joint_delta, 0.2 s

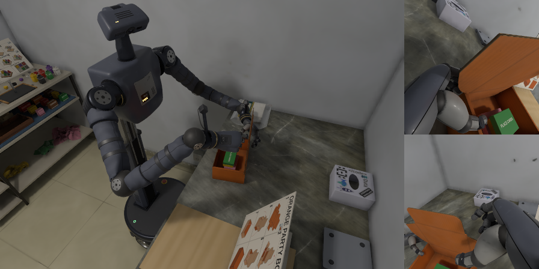R joints 48 34 -31 103 71 -64 42, 578 -70 1228, -8 72 -69, 96 23 13, 48, tips 15 3 125, 15 89 126, 6 44 74, -10 40 66, -21 39 59. L joints 16 35 -20 75 112 -47 4, 563 187 983, -5 -97 -25, -99 2 14, 59, tips 17 -10 124, 21 -83 125, 4 -84 126, -13 -84 121, -28 -86 109. Torso joints 846. Base. Camera 794 -743 1875, -35 66 -67, 89 45 -3

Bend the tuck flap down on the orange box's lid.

R497488506474515516483486t500511500i500489500m500500500r500500500l500500500 L499495503491502497485498t490499499i500499501m500500500r500500500l500500500 B500500500
